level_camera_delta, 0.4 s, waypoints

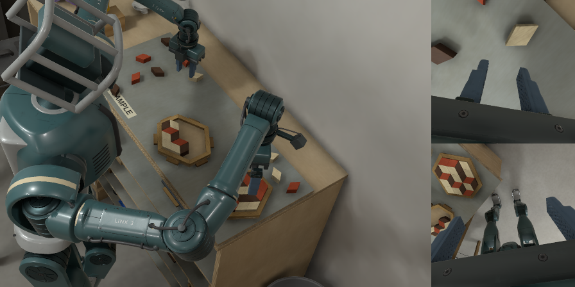R 178 1131 853, 0 100 0, -3 0 -100, 110. L 21 1451 1488, 0 100 0, 84 0 -54, 39. Base. Camera 1527, 6 77 63, 100 -8 0

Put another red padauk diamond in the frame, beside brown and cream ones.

R500500500 L497506598500486500500 B500500500
